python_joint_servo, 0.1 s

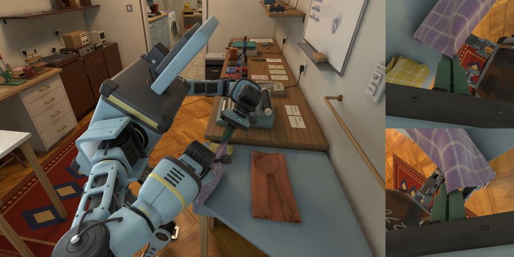R joints 137 76 -92 142 121 -66 29, 316 -184 911, -12 56 -82, 51 -68 -53, 2. L joints 114 28 -70 108 116 -89 12, 389 24 910, -43 -38 -82, -81 -23 54, 2. Torso joints 299. Base. Camera 424 -732 1459, -18 82 -55, 98 19 -4
right.servo_j([2.384, 1.325, -1.609, 2.474, 2.117, -1.154, 0.513])
right.gripper.move(0.002)
left.servo_j([1.995, 0.487, -1.223, 1.878, 2.033, -1.551, 0.211])
left.gripper.move(0.002)
torso.move(0.299)
base.move(0.000, 0.000, 0.000)

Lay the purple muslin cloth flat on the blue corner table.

right.servo_j([2.353, 1.325, -1.625, 2.452, 2.060, -1.139, 0.485])
right.gripper.move(0.003)
left.servo_j([1.980, 0.474, -1.233, 1.841, 1.990, -1.542, 0.168])
left.gripper.move(0.003)
